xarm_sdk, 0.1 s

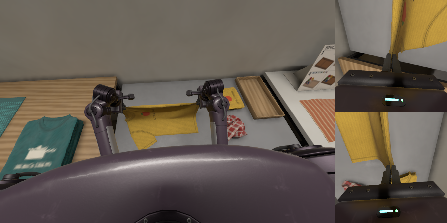R 462 -225 915, 27 0 -96, 96 -2 27, 3. L 472 217 917, 27 0 -96, -96 2 -27, 3. Base. Head -6 62. Camera 119 -7 1482, 47 -5 -88, -10 -100 0
right.set_servo_cartesian([462.5, -224.9, 915.3, 164.2, -0.5, 88.9])
right.set_gripper_position(25)
left.set_servo_cartesian([471.9, 217.0, 916.6, -164.3, 0.2, -91.3])
left.set_gripper_position(24)
base.move(0.0, 0.0, 0.0)
head.move(-5.6, 61.9)

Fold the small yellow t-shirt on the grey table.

right.set_servo_cartesian([438.3, -224.6, 932.2, 161.8, -0.6, 88.9])
right.set_gripper_position(0)
left.set_servo_cartesian([449.1, 217.8, 932.9, -161.9, 0.0, -91.3])
left.set_gripper_position(10)
base.move(0.1, 0.1, 0.0)
